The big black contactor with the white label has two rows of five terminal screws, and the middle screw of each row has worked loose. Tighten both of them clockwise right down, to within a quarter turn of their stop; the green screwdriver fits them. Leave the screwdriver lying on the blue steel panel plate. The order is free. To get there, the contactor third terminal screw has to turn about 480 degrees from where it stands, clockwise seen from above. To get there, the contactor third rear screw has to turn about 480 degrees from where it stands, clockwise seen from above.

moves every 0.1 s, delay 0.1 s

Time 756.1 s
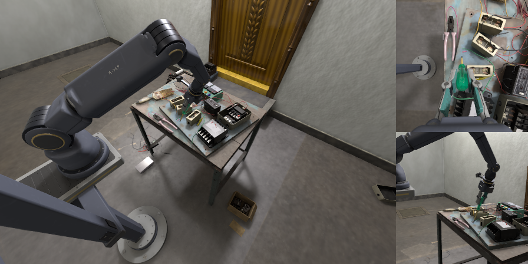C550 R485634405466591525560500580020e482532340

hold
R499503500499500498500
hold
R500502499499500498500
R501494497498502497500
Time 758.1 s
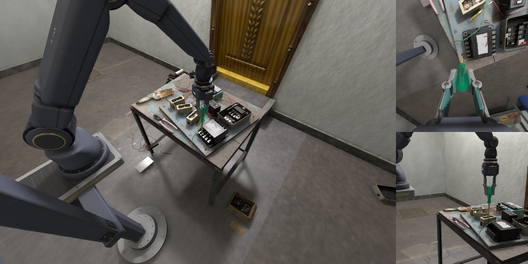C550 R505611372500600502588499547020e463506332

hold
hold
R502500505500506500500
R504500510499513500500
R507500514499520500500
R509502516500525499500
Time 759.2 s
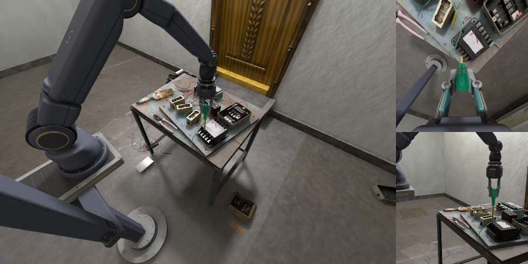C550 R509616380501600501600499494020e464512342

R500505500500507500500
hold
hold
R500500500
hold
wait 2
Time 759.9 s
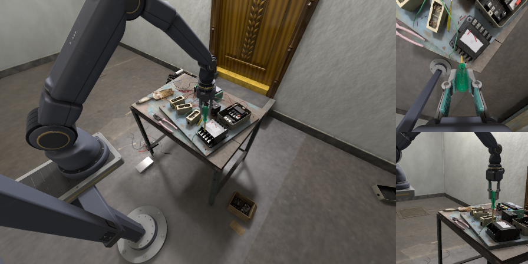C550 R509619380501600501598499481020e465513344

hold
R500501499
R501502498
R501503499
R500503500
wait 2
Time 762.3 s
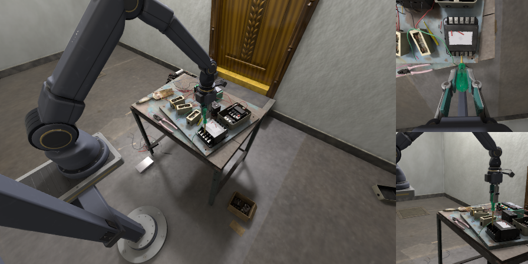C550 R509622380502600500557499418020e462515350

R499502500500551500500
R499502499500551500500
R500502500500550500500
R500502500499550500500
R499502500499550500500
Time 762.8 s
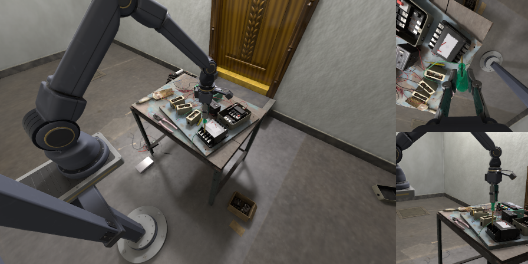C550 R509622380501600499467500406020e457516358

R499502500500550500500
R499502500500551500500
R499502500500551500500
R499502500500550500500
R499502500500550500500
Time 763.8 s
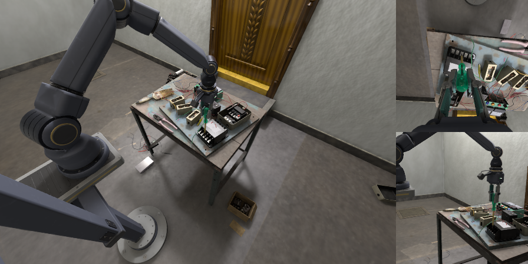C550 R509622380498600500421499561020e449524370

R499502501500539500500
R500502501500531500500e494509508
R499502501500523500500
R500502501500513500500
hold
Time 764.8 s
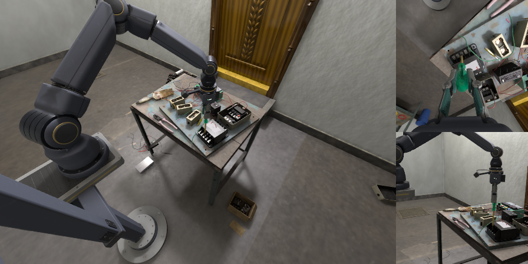C550 R509622380498600501478499598020e445528374

R500496501500491500500
R499491501500487500500
R499488500500483500500
R499492500500473500500
R500497500500463500500
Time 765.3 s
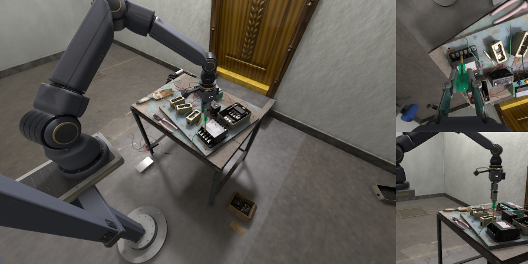C550 R509619380498600500459499591020e445525373

R500500500500456500500
R500500500501451500500
R500500500500449500500
R501500500500448500500
R500500500500448500500
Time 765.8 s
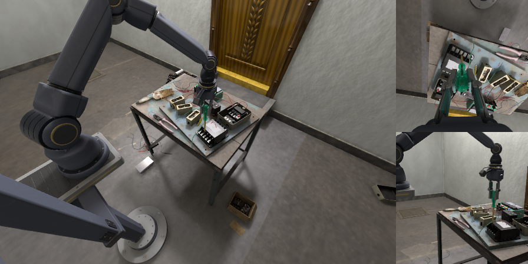C550 R509618380499600499405499530020e448520367

R500499500500449500500
R500500500500449500500
R500500500500449501500
R500500499500448500500
R500499500500448500500
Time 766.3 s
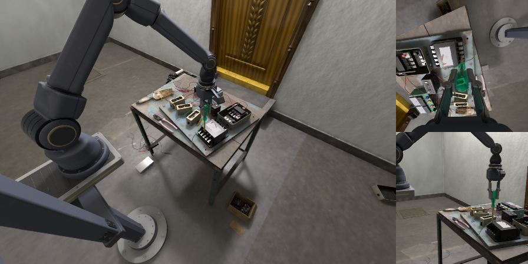C550 R509618380500600498422499438020e453516361

R500500500500449500500
R500500500500449500500
R500499500500448500500
R500500500500448500500
R500500500500449500500
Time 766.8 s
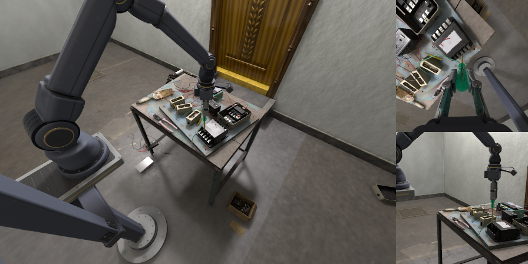C550 R509618380502600499509499400020e457513354

R500500500500449500500
R500500500500448501500
R500500500500448501500
R500500500500449500500
R500500500500449500500e507500490
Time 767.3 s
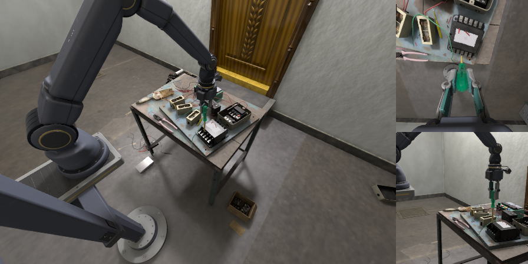C550 R509618380501600501588499452020e463512346

R500500500500448500500
R499500500500448500500
R500500500500448500500
R500500500500449500500
R500500500501449500500
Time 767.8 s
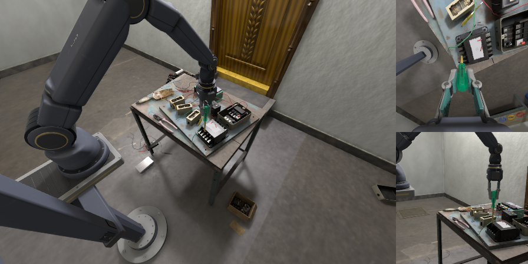C550 R509618380500600501589499547020e468513340

R500500500501448500500
R500500500500448500500
R500499500500450500500
R500499500500455500500
R500500500500462500500
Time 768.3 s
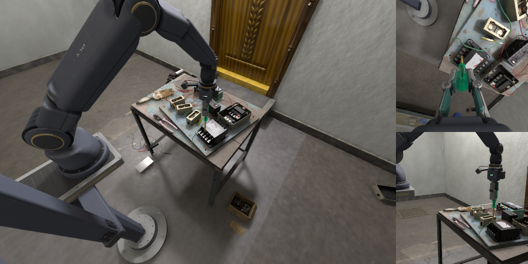C550 R509618380499600501511499599020e473516333

R500502500500472500500
R500503500500482500500
R500502500500491500500
hold
hold
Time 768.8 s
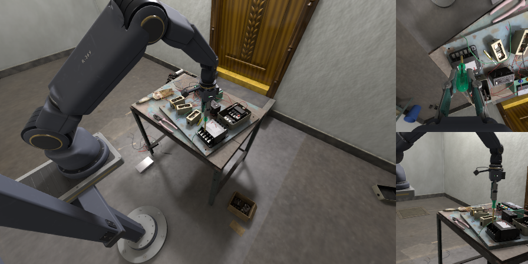C550 R509619380498600500465499594020e476518330

hold
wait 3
R501502500
R501504499
R501504499
R500503499
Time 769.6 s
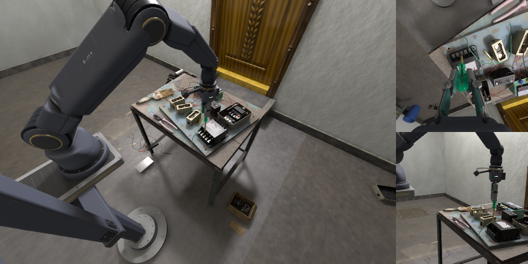C550 R509620380498600500465499594020e476518330

hold
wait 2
R500501500
R500502500
R500504500
R500505500
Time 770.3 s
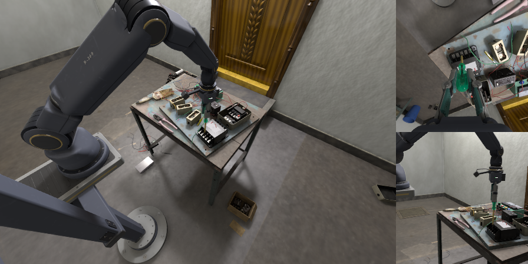C550 R509621380498600500465499594020e477519330

hold
hold
R500502500500509500500
R500502500500519500500
R500502500500528500500
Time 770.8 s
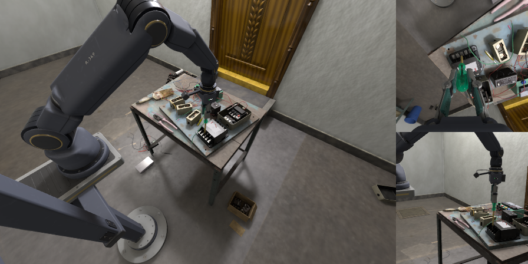C550 R509622380498600500470499595020e477519331

R500502500500536500500
R500502500500542500500
R500502500500546500500
R499502500500548500500
R499502500500549500500
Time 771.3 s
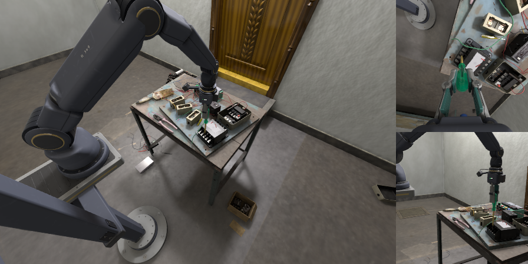C550 R509622380498600502538499593020e474517335

R500502500500549500500
R500502500499548500500
R500502500499548500500
R500502500500548500500
R500502500500549500500
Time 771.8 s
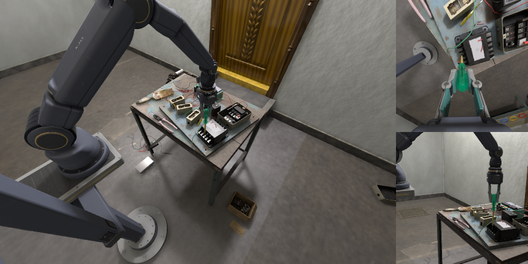C550 R509622380500600502596499528020e468515342

R499502500499549500500
R499502500499548500500
R500502500500548500500
R500502499500549500500
R500502500499549500500
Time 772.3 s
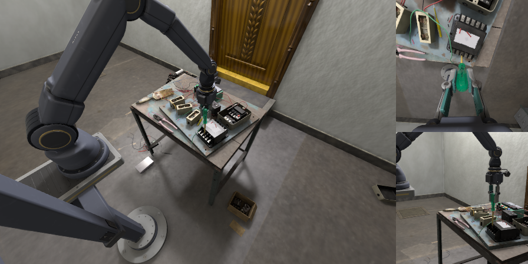C550 R509622380502600501581500441020e463514349

R499502500499548500500
R499502500500547500500
R499502499500543500500
R500502500499537500500
R500502500499529500500
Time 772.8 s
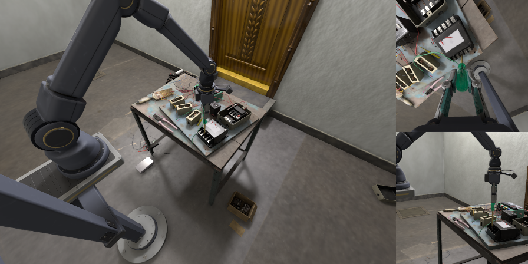C550 R509622380502600500507500400020e458516355

R500502500500524500500
R499502499500518500500
R499502500500513500500
R500502500500508500500
R500502500
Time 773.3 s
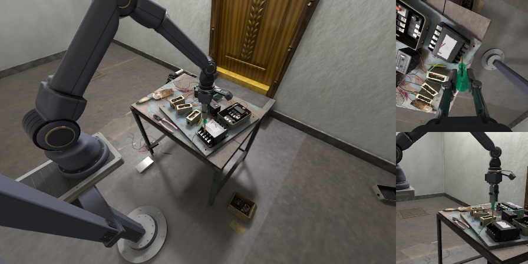C550 R509622380502600499467500406020e456517359

hold
hold
R499499500499496500500
R499495500499491500500
R500490500500490500500
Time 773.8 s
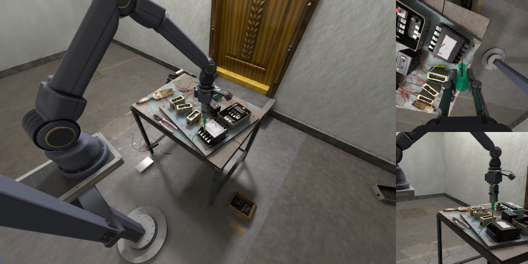C550 R509622380502600499469499405020e456517359

R500488500500493501500
R500491500500496501500
R500495500
hold
hold
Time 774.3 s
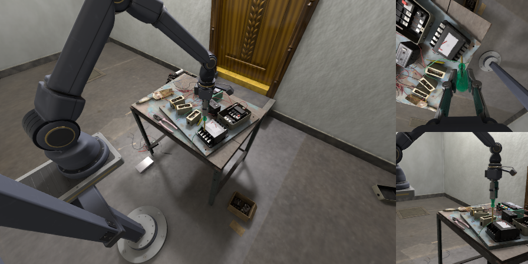C550 R509618380501600499478499402020e455514357

hold
R500492500500494499500
R502485501500486499500
R509484507500477500500
R517486514500471501500
R525492521500466500500
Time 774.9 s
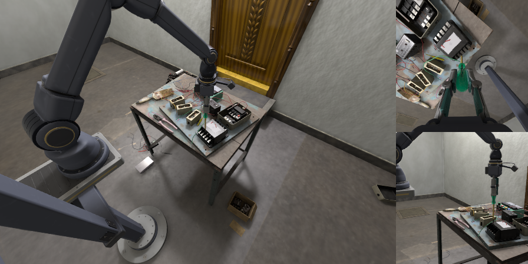C550 R511613381502600499498499400020e455512354

R532497525500462500500
R534500526500461500500
R533501526501461499500
R529505523501464499500
R523510518501469499500
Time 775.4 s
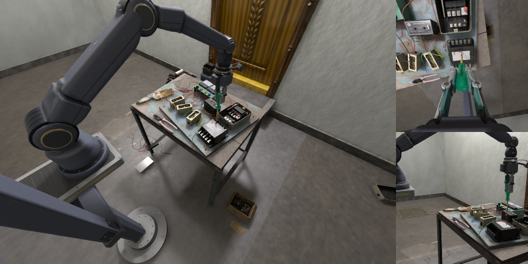C550 R527611394501600500563499423020e468526356

R513515511501475499500
R505517505500481500500
R502513501500488500500
R500508500500493500500
R500504501500496499500
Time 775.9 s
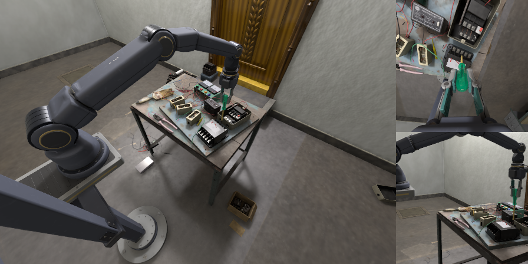C550 R534618399501600501590499456020e475539357

hold
hold
hold
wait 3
R499500499500501500500
R499501499
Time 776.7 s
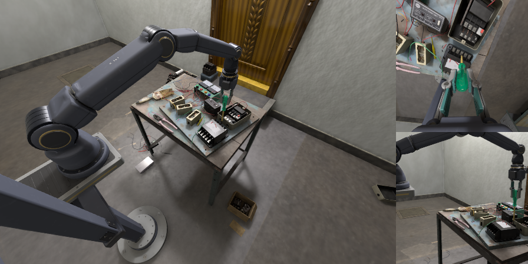C550 R534619399502600501591499459020e475539357

R500503500
R500503500
R500502500
hold
hold
